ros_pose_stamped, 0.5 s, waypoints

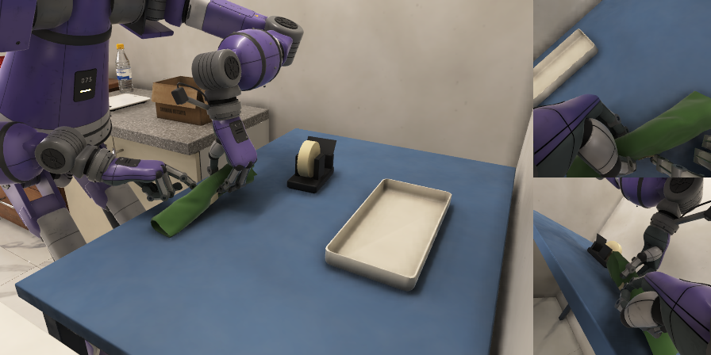R 296 -31 6, 36 25 -90, 73 53 43, 0, tips 33 78 94, 29 110 121, 5 40 64, -10 38 59. L 373 42 47, -42 4 -90, -90 8 43, 16, tips 15 -23 125, 24 -55 126, 7 -55 126, -10 -44 56. Base. Camera 848 -525 396, -49 76 -42, 84 54 0
right_pose: {position: {x: 0.2959, y: -0.0305, z: 0.0062}, orientation: {x: 0.442, y: 0.869, z: 0.197, w: 0.104}}
right_gripper: {position: 0.0000}
right_thumb: {thumb_x: 0.0332, thumb_y: 0.0781, thumb_z: 0.0940}
right_index: {index_x: 0.0293, index_y: 0.1095, index_z: 0.1213}
right_middle: {middle_x: 0.0052, middle_y: 0.0398, middle_z: 0.0639}
right_ring: {ring_x: -0.0097, ring_y: 0.0379, ring_z: 0.0585}
left_pose: {position: {x: 0.3727, y: 0.0422, z: 0.0468}, orientation: {x: 0.660, y: -0.718, z: -0.161, w: 0.147}}
left_gripper: {position: 0.0162}
left_thumb: {thumb_x: 0.0154, thumb_y: -0.0234, thumb_z: 0.1250}
left_index: {index_x: 0.0244, index_y: -0.0547, index_z: 0.1259}
left_middle: {middle_x: 0.0067, middle_y: -0.0546, middle_z: 0.1264}
left_ring: {ring_x: -0.0100, ring_y: -0.0436, ring_z: 0.0555}
base: {forward: 0.0000, left: 0.0000, turn_left: 0.000}

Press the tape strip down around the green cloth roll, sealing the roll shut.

right_pose: {position: {x: 0.3049, y: -0.0283, z: 0.0125}, orientation: {x: 0.442, y: 0.869, z: 0.197, w: 0.104}}
right_thumb: {thumb_x: 0.0336, thumb_y: 0.0775, thumb_z: 0.0948}
right_index: {index_x: 0.0289, index_y: 0.1094, index_z: 0.1218}
right_middle: {middle_x: 0.0052, middle_y: 0.0398, middle_z: 0.0638}
right_ring: {ring_x: -0.0096, ring_y: 0.0379, ring_z: 0.0584}
left_pose: {position: {x: 0.3727, y: 0.0421, z: 0.0472}, orientation: {x: 0.660, y: -0.719, z: -0.161, w: 0.148}}
left_gripper: {position: 0.0011}
left_thumb: {thumb_x: 0.0154, thumb_y: -0.0386, thumb_z: 0.1219}
left_index: {index_x: 0.0226, index_y: -0.0474, index_z: 0.1231}
left_middle: {middle_x: 0.0060, middle_y: -0.0472, middle_z: 0.1236}
left_ring: {ring_x: -0.0099, ring_y: -0.0437, ring_z: 0.0555}
